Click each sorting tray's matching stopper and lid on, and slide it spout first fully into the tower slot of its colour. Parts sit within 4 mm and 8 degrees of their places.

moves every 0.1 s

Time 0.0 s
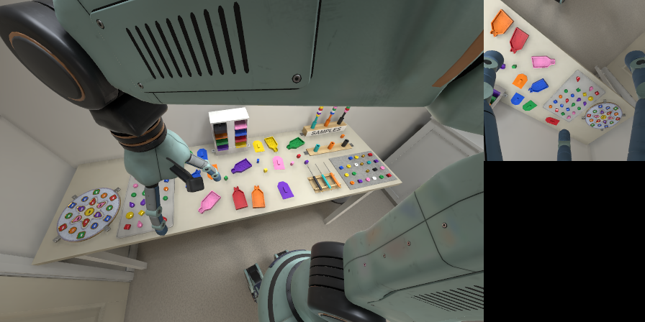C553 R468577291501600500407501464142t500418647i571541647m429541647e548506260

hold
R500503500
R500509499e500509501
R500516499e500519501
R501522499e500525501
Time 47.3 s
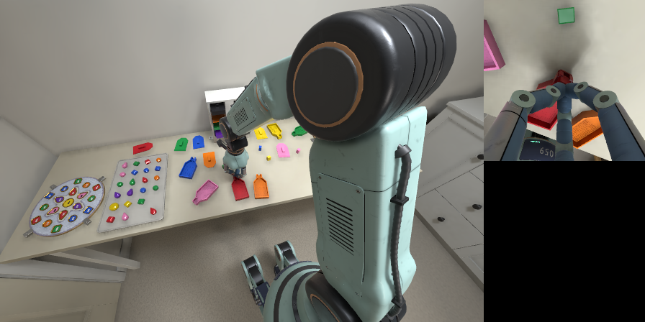C553 R496642343499600500597500525000t500495647i505504647m492505647e528519290

R501502499
R500497499
R500497500
Rt500509496i489493494m510494495
Rt500509495i488492493m511494494
Rt500510495i487491492m512493493
R500499500t500510494
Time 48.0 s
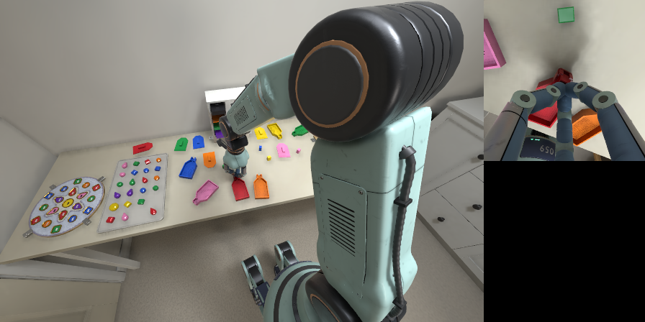C553 R496641342500600500597500525000t500494647i505504648m493504647e529519289

R500494500t500502497i495496495m504497495
R499488501500498500500t500486500i510505499m491505499
R495481504501493500500t500476500i520511499m481511500
R491477507501487500500t500477500i521511500m481511501
R488480510501482500500
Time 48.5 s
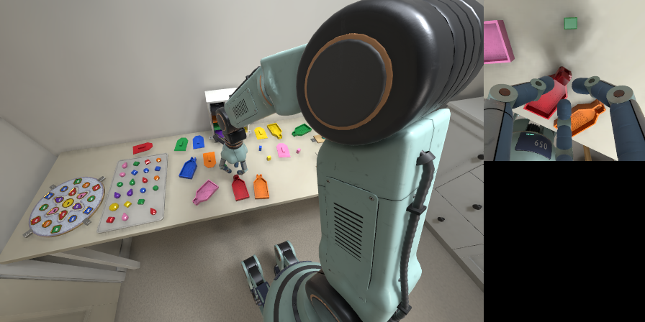C553 R494633344500600501593500535033t500474647i520512646m479512646e530517286

R487487512501480500500
R489494510501483500500t500499500
R493497506501489501500
hold
R500500501500499500500
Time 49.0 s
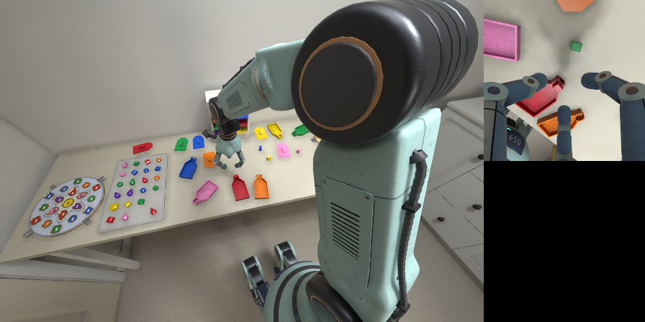C553 R489629348499600502582500558046t500469647i527515646m473515647e529518287

R500501500
hold
hold
hold
B500501500
B501503500
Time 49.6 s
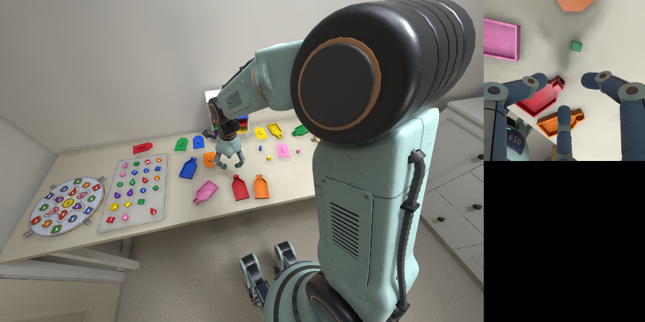C553 R489629348499600502582500557046t500469647i527515646m473515647e528518287

B502507500
B504511500
B505515500
B506519500
B507522500
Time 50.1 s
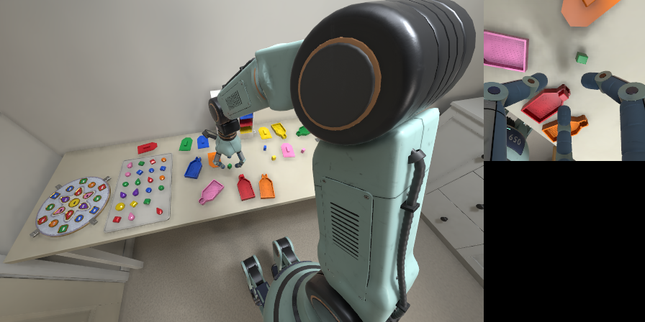C553 R489629348499600502582500557046t500469647i527515646m473515647e528518287

B508525500
B509528500
B509531500
B510533500
B511535501
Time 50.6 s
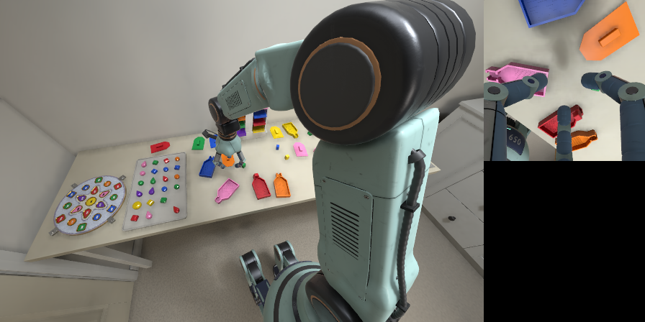C553 R489629348499600502582500557046t500469647i527515646m473515647e528518287

B511536501
B512537500
B512538500
B512539500
B512539500
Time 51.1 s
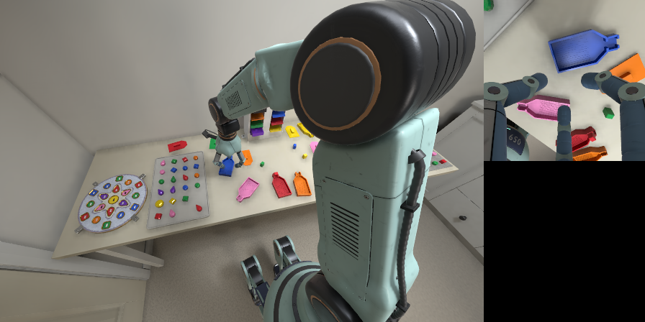C553 R489629348499600502582500557046t500469647i527515646m473515647e529518287

B512539500
B512538500
B512536500
B511534500
B510532500
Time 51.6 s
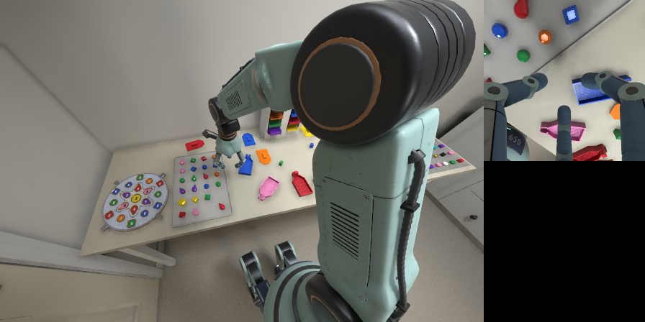C553 R489629348499600502582500557046t500469647i527515646m473515647e529518287

B509531500
B509528501
B508525501
B507522500
B506519500
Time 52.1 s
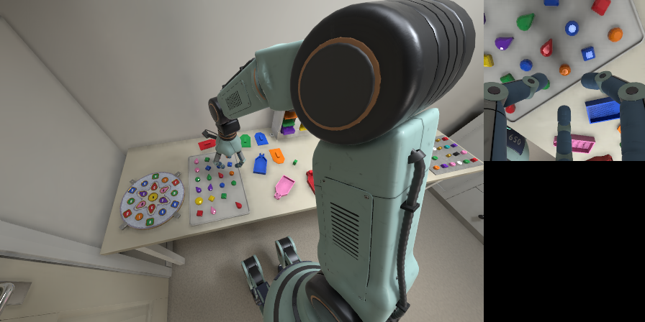C553 R489629348499600502582500557046t500469647i527515646m473515647e529518287

B505515500
B503511500
B502508500
hold
hold
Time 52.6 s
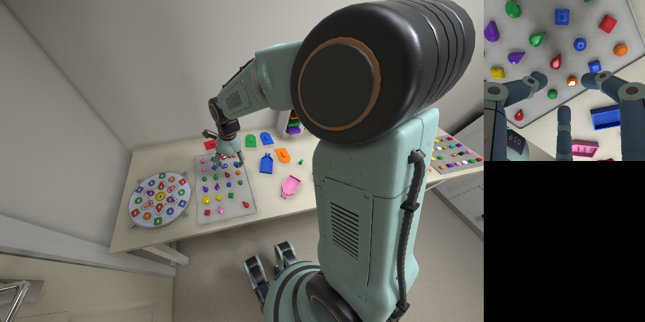C553 R490629348499600502582499557046t500469647i527515646m473515647e529518287

hold
R499500504500498500500
R495500510500495500500
R491501519501490500500
R487501528502486500500
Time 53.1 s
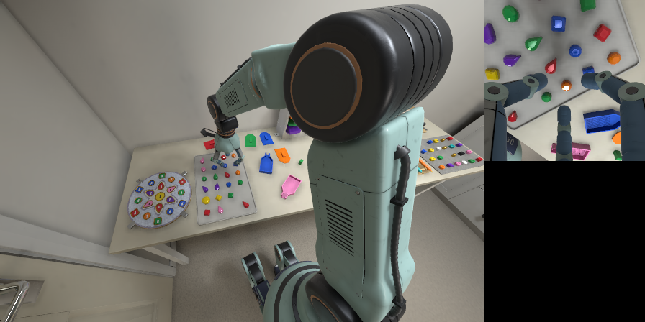C553 R487629353499600503577499564046t500469647i527515646m473515647e527520290

R483502538502481500500
R479502545502477500500
R477503551503474500500
R476503552503473500500
R477504550503474500500
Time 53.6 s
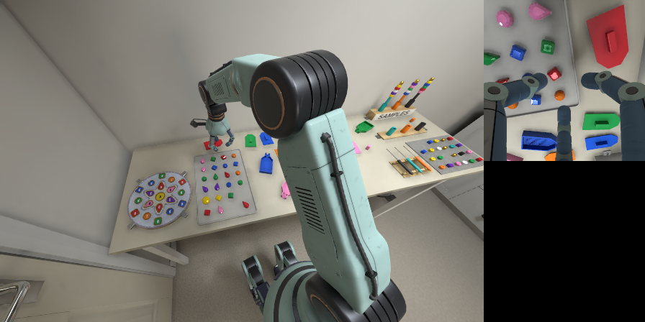C553 R476630377498600505543496590046t500469647i527515646m473515647e518534305

R478506547503476500500
R482513538503481500500
R487519526503487500500
R493518515502492500500
R497513506
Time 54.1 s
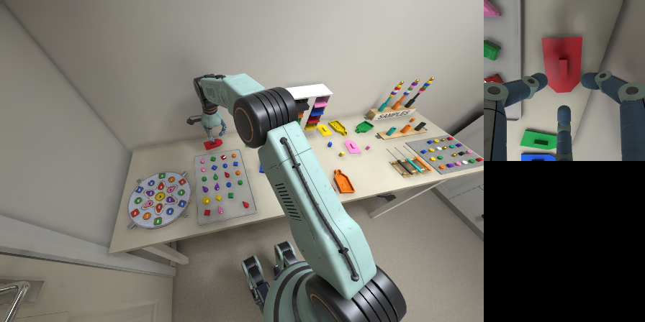C553 R468638395497600507513493599046t500469647i527515646m473515647e512553317

R500507501
hold
hold
hold
R500503499t500505500i496498500m505498500
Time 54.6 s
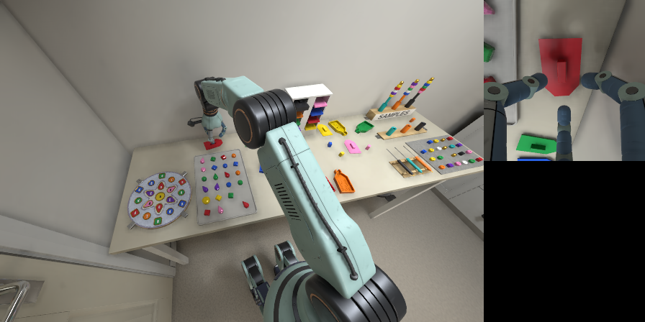C553 R468639395497600508513493599046t500469647i527515646m473515647e512554318

R499508499
R499512499t500505500m505498500
R500513499t500505500i496498500m504497500
R500511499t500505500i496498500m504497500
R500509500t500505500i496498500m504497500
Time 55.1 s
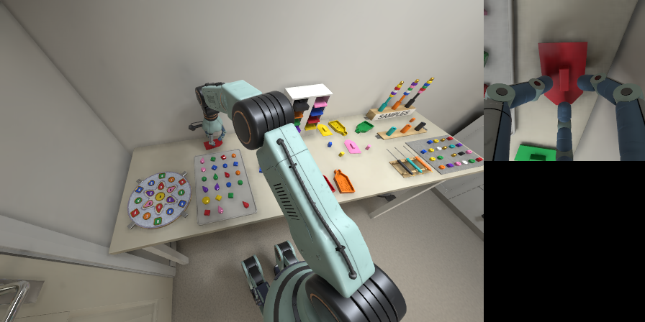C553 R468645395497600508513493599032t500477647i522513646m479512647e511555318

R500505500t500505500i496498500m505497500
R500502500t500505500i496498500m505498500
R500501500t500505500i496498500m505497500
Rt500505500i496498500m505497500
R500501500t500505500i496498500m505497500
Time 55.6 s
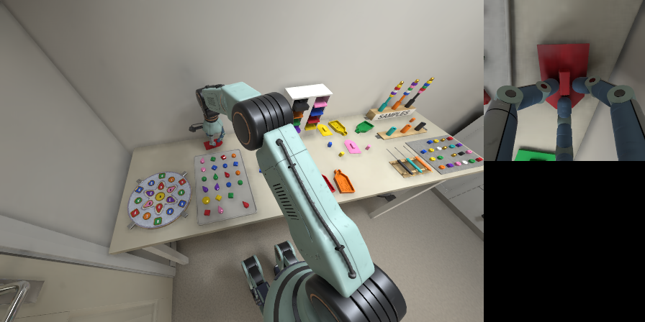C553 R468647395497600508513493599018t500484647i516510646m486508647e511556319

R500501500t500505500i496498500m505497500
Rt500505500i496497500m505497500
Rt500500499i501500500m505497500
Rt500503498i496497497m505497497
Rt500506496i491495495m508495494
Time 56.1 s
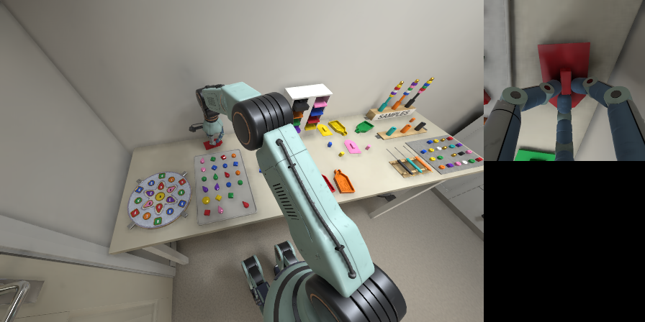C553 R468647395497600508513493599011t500488646i515509647m491505647e511556319

Rt500508496i489494494m507496494
Rt500506498i492495497m505497497
R500497500t500505498i493495496
R500490500
R501479500500499500500i493494496
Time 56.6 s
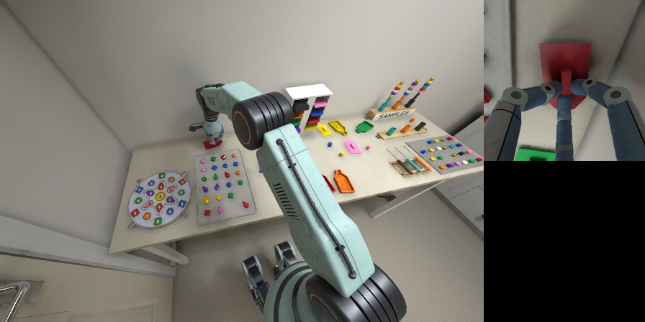C553 R468645395497600508513493599009t500489646i513509646m492505646e511555318

R504467498500498500500
R512462494500496500500
R523465489500491499500
R536475483500486499500
R547487478499482499500
